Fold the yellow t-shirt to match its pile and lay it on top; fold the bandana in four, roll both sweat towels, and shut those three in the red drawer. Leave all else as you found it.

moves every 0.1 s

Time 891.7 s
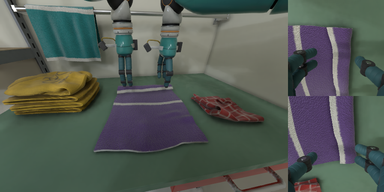C531 R523537347500600507495493600066t500458646i512541646m488541646e574482289 L485534344500600507495493600066t500542645i512459647m488459647e433466288 E500530

hold
hold
hold
R499501506499499500500 L499502504499499500500
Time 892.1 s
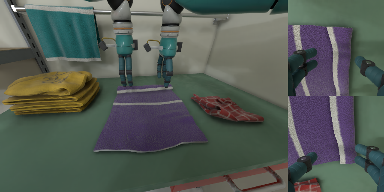C531 R523537347500600507495493600066t500458646i512541646m488541646e574482288 L485534344500600507494493600066t500542645i512459647m488459647e433467288 E500530

R499503511497497500500 L499504508497498500500
R498506513496497500500 L499506509496497500500
R499507512496497499500 L499507508496497500500
R499508509496497499500 L499509506496497500500
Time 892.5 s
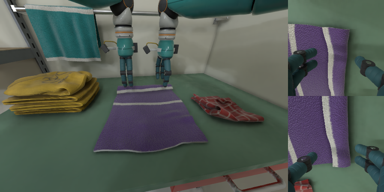C531 R522539352500600501490500600066t500458646i512541646m488541646e565481289 L485537347500600501490499600066t500542645i512459647m488459647e439469288 E500530

R499510505497497500500 L500511504496497499500
R499512502498498500500 L500513501496498499500
R500512500498499500500 L500513500
R500512499 L500513499499500500500
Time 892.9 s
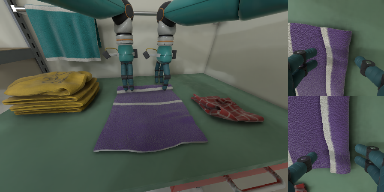C531 R522545353500600496488504599066t500458646i512541646m488541646e558481289 L485542348501600496488504599066t500542645i512459647m488459647e443473288 E500530

R500512499499500500500 L500513499499500500500
L500508499499500500500
R500502500
R500500500
hold
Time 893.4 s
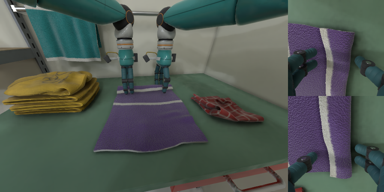C531 R522547352500600496488504599066t500458646i512541646m488541646e556483289 L485545347501600495488505599066t500542645i512459647m488459647e445476288 E500530

Rt500504500i500496500m500496500 Lt500496500i500504500m500504500
R500500501t500512500i500488500m500488500 L500500501t500488500i500512500m500512500
R500500502t500512500i500488500m500488500 L500500502t500488500i500512500
R499500502t500501500i500499500m500499500 L500500502499500500500t500497500i500502500m500502500
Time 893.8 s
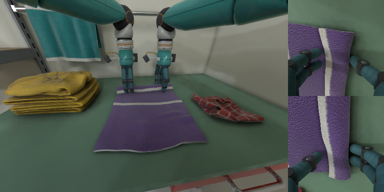C531 R522547353500600496488504599046t500468646i512531647m488531646e555483289 L485545348501600495488505599046t500532646i512469647m488469647e445476288 E500530

R500500502t500505499i500496500m500496500 Lt500494499i500505499m500505499
R500500503499500500500t500501500i500499500m500499500 L500500502t500498499i500502499m500502499
R499500503t500506499i500495499m500495499 L500500503501500500500t500494499i500506499m500506499
R499500503t500502500i500497500m500497500 L500501503t500500501i500501500m500502500
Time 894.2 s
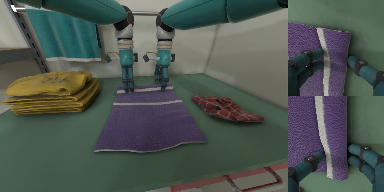C531 R522547354500600495488505599041t500471645i512529646m488529646e551481288 L485545349501600495488505599039t500528645i512472646m488472646e447476288 E500530

R500501503t500503500 L499501502501500501500t500497500i500502500m500502500
Rt500507499i500495500m500495500 L500501502t500501501i500499501m500500501
R499500503501500499500t500501500i500499500m500499500 L500500503501500500500t500501500
R499501503t500504499i500496499m500496499 L500501503
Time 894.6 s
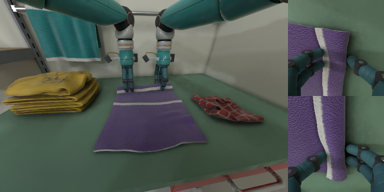C531 R522548355501600496488504599034t500475645i512526646m488526646e546480288 L484545350500600496488504599040t500529645i512472647m488472647e448476288 E500530

R499501502501500500500 L499501502501500500500
Rt500502500i500498500m500498500 L500501502
R502500501 L500500503
R501500501t500499501 L500500502
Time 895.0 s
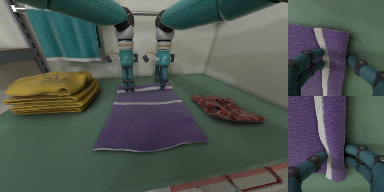C531 R522548356500600496488504599030t500477645i512524646m488524646e546480288 L484545351500600497488503599040t500529645i512471647m488472647e449477288 E500530

R500500501 Li500501499
L500500501501500500500
hold
R500500500
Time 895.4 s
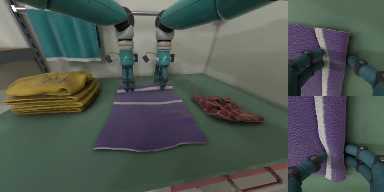C531 R522548356500600496488504599031t500476645i512524646m488524646e544480287 L484545351500600497488503599040t500529645i512472646m488472647e449477288 E500530

hold
hold
Lt500497500i500503501m500506500
Rm500501500 Lm500504501
Lt500497500i500503501m500504500
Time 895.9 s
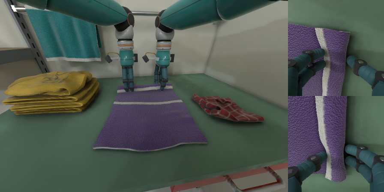C531 R522548356500600496488504599031t500476645i512524646m488524646e544480287 L484545351500600498488503599035t500527645i512474647m488475647e449477288 E500530

Li500504501m500505500
Li500504500m500506499
Li500505500
Li500506499m500505499
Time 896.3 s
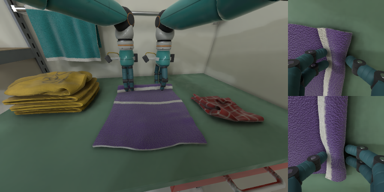C531 R522548356500600496488504599031t500476645i512524646m488525646e544480287 L484545351500600497488503599030t500526645i512477647m488481647e449477288 E500530

Lm500505499
Li500506499m500504500
hold
Li500504500
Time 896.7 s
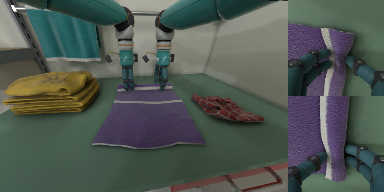C531 R522548356500600496488504599031t500476645i512524646m488525646e544480287 L484545351500600498488503599024t500526645i512483647m488485647e449477288 E500530

hold
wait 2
Rt500505501
hold
Rt500506500
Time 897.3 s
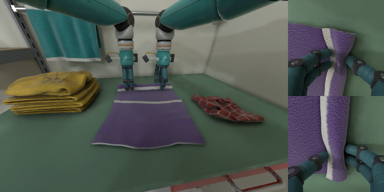C531 R522548356500600496488504599028t500479646i512524646m488525646e544480287 L484545351500600498488503599023t500526645i512485647m488485647e449477288 E500530

Rt500505499
hold
Rt500502500
hold
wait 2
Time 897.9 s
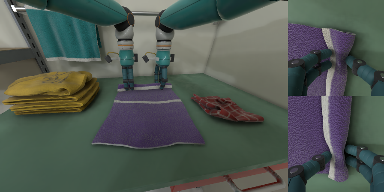C531 R522548356500600496488504599023t500484646i512524646m488525646e544480287 L484545351500600498488503599023t500526645i512485647m488485647e449477288 E500530

R500500499503500500500t500487500i500502501m500501501 L500500500501500500500t500501500i500487500m500489500
R501500497505500500500t500485499 L500498499503500500500i500485499
R503496495504500501500t500490499i500502500m500501500 L500493498504500500500
R500488496504500501500 L500487498504500500500t500501500i500497500
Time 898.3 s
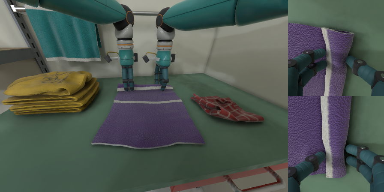C531 R522547355500600501488499599037t500472645i512525647m488526647e558483289 L484544351500600501488499599035t500526645i512473646m488476647e444475288 E500530

R500485496503500501500t500501501e521494501 L500485498503500500500m500498500
R501486496502500501500 L501485497503500501500
R501486497502500500500t500501500 L501485497503500501500i500502500e491486500
R501487496502500500500t500501500 L501487496i500501500
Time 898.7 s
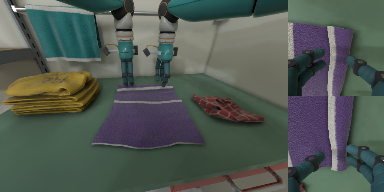C531 R522541354499600506488494599037t500472646i512526646m488526646e566481289 L484538350499600506488494599036t500527645i512473647m488474647e439470288 E500530

R501493491 L501492492
R501501486 L502500486
R502504484 L501504484
R502503485 L501503485
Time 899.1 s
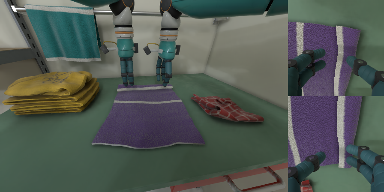C531 R523540348499600507488493599036t500473646i512526646m488526646e573482288 L485537345499600506488493599036t500527645i512474647m488474647e435468288 E500530

R501502491 L501501491
hold
L500500500500500500500
hold
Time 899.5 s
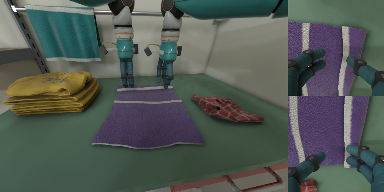C531 R523540346499600507488493599036t500473646i512526646m488526646e575483288 L485537342499600507488493599036t500527645i512474647m488474647e433468287 E500530

hold
R500502499t500505500i500496500m500496500 L500503498t500496500i500504500m500505500
R501505498t500512500i500488500m500489500 L500505497501500499500t500488500i500512500m500512500
R501507497500501500500t500504500i500498500m500498500 L500506497t500496500i500502500m500502500
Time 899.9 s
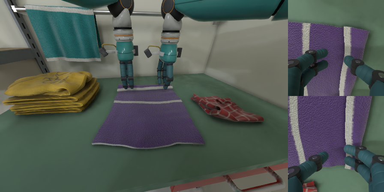C531 R523542346499600507488493599023t500480646i512520647m488520647e575483288 L485538342500600507488493599023t500520646i512480647m488481647e432469287 E500530

R500506497t500505498i500497499m500496499 L500506497t500496499i500504499m500504499
R500507498t500504500i500497500m500497500 L501508498t500497500i500504500m500504500
R500509500 L500510500t500496500m500505500
R500511500i500496501m500496501 L500511500t500496500i500504500m500504500
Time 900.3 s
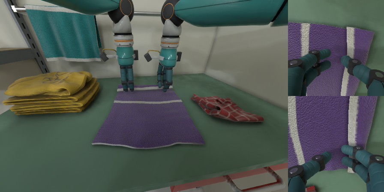C531 R523545345499600507489493599016t500484646i512517647m488517646e575485287 L485542341500600507488493599016t500517645i512484647m488484647e431470287 E500530

R500510500t500501500i500499500m500499500 L500510500t500497499m500503499
R500508500t500506498i500496499m500496499 L501509500t500493498i500505498m500506498
R500506500t500501500i500498500m500498500 L500508500t500499500i500502500m500501500
R500504500t500499500 L500505500t500497499i500503499m500503499
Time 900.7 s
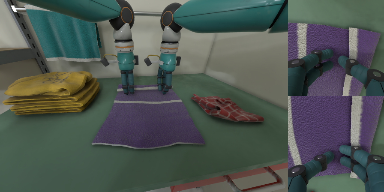C531 R523548345499600507489493599010t500487645i512514646m488514646e575487287 L485546341500600507488493599008t500513644i512487646m488488646e432473287 E500530

L500502500t500503501i500499501m500498501
Rt500497501
Rt500497501
R500501500t500492501i500505500m500504500 Lt500506501i500495500m500494500
Rt500487501i500510500m500508500 L500499500499500500500t500513500i500487500m500486500
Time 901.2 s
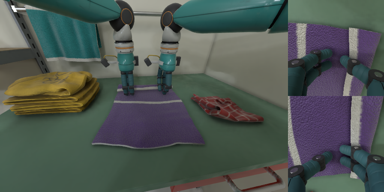C531 R523548345499600507489493599015t500484645i512516646m488516647e575487287 L485546341500600507488493599016t500518645i512484646m488484646e432473287 E500530

R500501500499500500500t500487501i500510500 Lt500520500i500480500m500480500
Rt500489501
Rt500492501i500502500 Lt500509500
Rt500494501i500499500
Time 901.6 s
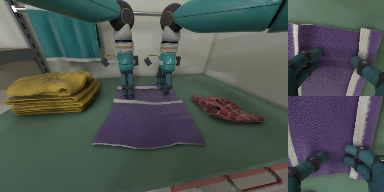C531 R523548345499600506489494599031t500474645i512523647m488522647e575487287 L485546341500600507488493599051t500535645i512467646m488467646e432473287 E500530

Rt500501500m500498499
Rt500507499i500495499m500495499
Rt500511497i500493498m500492498
Rt500510497i500493498m500493498
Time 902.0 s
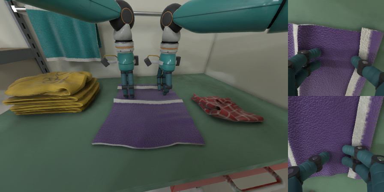C531 R523548345499600506489494599018t500482643i512518645m488516645e575487287 L486546341500600507488493599052t500535645i512466646m488466646e432473287 E500530

Rt500505499m500495499
Rt500500501i500499500m500499500
Rt500498502i500501501m500500501
R500499500m500501501 L500499500t500496500i500504500m500504500
R500496500t500496501i500503501m500503501 L500496500t500495500i500505500m500505500
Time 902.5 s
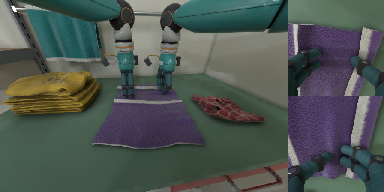C531 R523548345499600506489494599015t500483644i512517646m488514645e575487287 L486546341500600507488493599049t500534645i512468646m488467646e432473287 E500530

R500493500501500500500t500493501i500506501m500508501 L500491500
R500489501t500491501i500508501m500510501 L500487500t500495500i500505500m500505500e499489501
R500486501m500508501 L500486501t500495500i500505500m500505500
R500484502 L499485502t500499500i500501500m500501500
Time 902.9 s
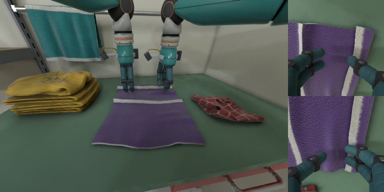C531 R523543345499600507489493599032t500475645i512524646m488524647e576485288 L486540341500600507488493599037t500528645i512473646m488473646e432469287 E500530

R500485503 L499485502t500495499i500504499m500504499
R499491507499500500500 L499491507t500498500i500502500m500502500
R498497512 L499497512499501500500t500497500i500503500m500503500
R498500514498500500500 L499501514t500501501i500499501m500499501
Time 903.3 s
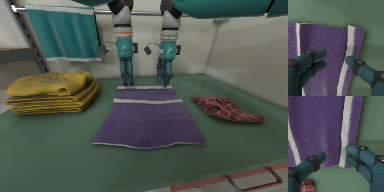C531 R523539349499600506489494599034t500474645i512525647m488524647e572482289 L485536345500600506489494599032t500525645i512476646m488475646e434468288 E500530

R498500515 L498501515499500500500i500499500m500500501
R498500515499500500500 L498501514498500500500t500501500
R498500515498499499500 L498501513498500500500
R498502513497499499500 L499502512498500500500
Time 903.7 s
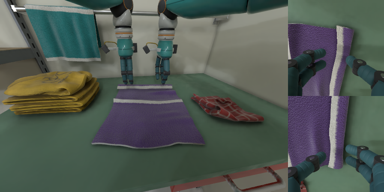C531 R522539355500600502488498599034t500474645i512525647m488524647e561480290 L484537351500600503489497599034t500526645i512475646m488475647e441470288 E500530

R499504508497500499500 L499504509497500500500
hold
hold
R501500501500500500500 L500500500m500500499
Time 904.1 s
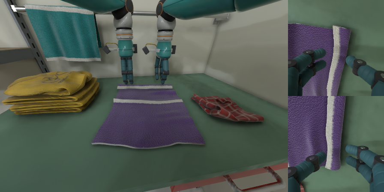C531 R522540357500600500488500599034t500474645i512525647m488524647e554478289 L484537352500600500489500599034t500526645i512475646m488475647e446472288 E500530

hold
hold
hold
hold
R500500498 L500500499 B501500500
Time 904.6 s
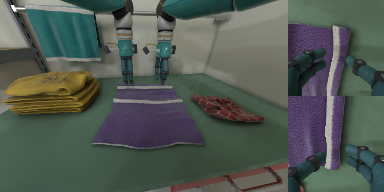C531 R522540357500600500488500599034t500474645i512525647m488524647e553478289 L484538352500600501489499599034t500526645i512475646m488475646e446472288 E500530

R501500496 L501500496 B503501499
R502501493 L502500493 B507503499
R503501491 L502500491499499500500 B510504499
R502501491 L502500491 B511504499
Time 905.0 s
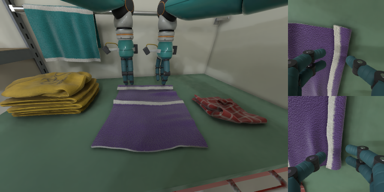C531 R523540354500600500488500599034t500474645i512525647m488524647e560480290 L485537350500600500488500599034t500526645i512475646m488475646e443471288 E500530

R503501490 L503500490 B511504498
R503499490e515500499 L503499490 B509504498
R502499493 L502500493 B507503499
hold
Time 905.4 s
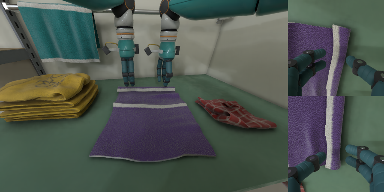C531 R524540350500600500488500599034t500474645i512525647m488524647e567481289 L486537346500600500488500599034t500526645i512475646m488475646e439470288 E500530

hold
R501500499 L501499499
hold
hold
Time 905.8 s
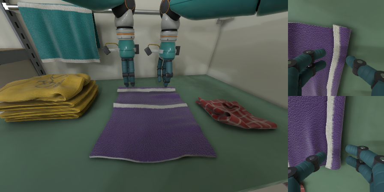C531 R524540350500600500488500599034t500474645i512525647m488524647e567481289 L486537346500600500488500599034t500526645i512475646m488475646e439471288 E500530

hold
L500501500
hold
hold
R500500501t500501500i500499500m500498500 L499500503t500499500i500501500m500501500
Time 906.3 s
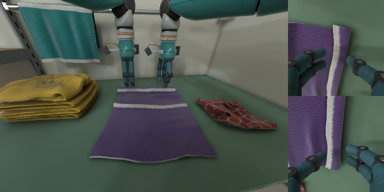C531 R524540350500600500488500599034t500474645i512525647m488524647e567481289 L486538345500600500488500599034t500526645i512475646m488475646e439471288 E500530

R499500502499500500500t500504500i500495500m500495500 L499501506499500500500t500495500i500504500m500504500
R499501502498500500500m500495500 L499501508498500500500
R500501502t500504501i500495500m500495500 L499501508498500500500t500495500i500504500m500504500
R500501502498500500500t500504501i500496500m500496500 L500501508498500500500t500496500i500504500m500504500
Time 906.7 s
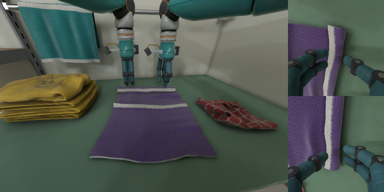C531 R524541351500600498488502599025t500478645i512520647m488520647e564481289 L485538349500600497488503599026t500521645i512478646m488479646e444472288 E500530

R499501502498499500500t500500501i500499500m500499500 L500502507498500500500t500497500i500504500m500504500
R499503502498499499500t500504499i500496499m500496499 L499503506498500500500t500499500i500501500m500500501
R500505502497500499500t500502500i500500501m500499500 L499505504498499500500t500495498i500503499m500503499
R499506501t500505498i500498499m500497499 L500506502498500500500t500499500i500501500m500501500
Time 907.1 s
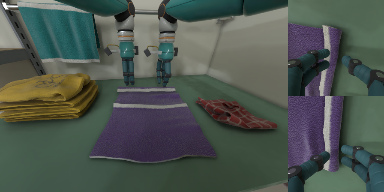C531 R524542352501600494488506599018t500481645i512517646m488516646e558480289 L485539351501600494487506599019t500518645i512481646m488481646e452474288 E500530

R500507500498500500500t500501500i500500501m500501500 L500507500498500500500t500496499i500503499m500504499
R501508500 L500508500498500500500t500494498i500505499m500505499
R500507500498500500500 L500508500498500500500t500501500i500500501m500500501
R499507500 L500508500t500504502i500499501
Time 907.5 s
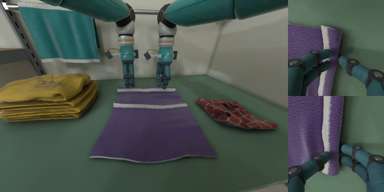C531 R524545351501600491488509599018t500482645i512517647m488517646e554481289 L485542351501600491488509599011t500513643i512485646m488485646e460476286 E500530

R499506501499500499500i500500499 L499507499499500500500e522506494
R500506501498500499500 L499505498t500502501m500499500e518504495
R500505501 Le508502498
hold
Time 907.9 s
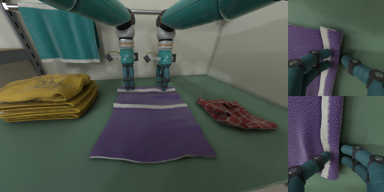C531 R524548352501599489488511599018t500482645i512517646m488517646e544480287 L485544351501599490488510599017t500518646i512483646m488483647e466478285 E500530

hold
hold
R500500500t500499500
hold
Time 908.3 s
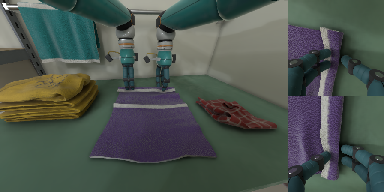C531 R523548351502599489488511599018t500482645i512517646m488517646e544480287 L485544351501599490488510599017t500518646i512483646m488483647e466478284 E500530

hold
R500500499499500500500t500504500i500497500m500497500 L500500499499500500500t500496500i500503500m500504500
R500500498498500500500i500496500m500496500 L500500498t500495500i500504500m500505500
R500500497t500504500i500496500m500496500 L500500497498500500500t500495500i500504500m500505500e491500503
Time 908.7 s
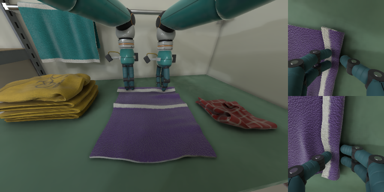C531 R524548351501599488488512598013t500485645i512515646m488515646e542479287 L485544350501599489488511599012t500515646i512485646m488486647e466478285 E500530

R500500497t500505500i500496500m500496500e505502501 L501499497t500495500i500504500m500505500e486499504
Ri500496500m500496500e517505503 Lt500495500i500504500m500505500e482499505
R501500498t500504500i500496500m500496500 L501499499501500500500t500495500i500504500m500505500
Rt500505500i500495500m500495500 Lt500495500i500505500m500505500
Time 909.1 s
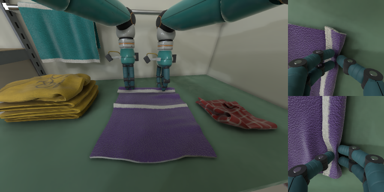C531 R524548350502599487488513598005t500489645i512511646m488511646e548481288 L486544349501599489488512599001t500509646i512490646m488491647e460478286 E500530

R500500500501500500500t500505500i500495500m500495500 Lt500495500i500505500m500506500
Rt500506500i500495500m500495500 L500499500501500499500t500494500i500505500m500506500
R501501500501500500500t500501499i500494499m500493499 Lt500493499i500506500m500507499
R500501500501500501500i500493499m500492499 L499500501501500500500t500498498i500507499
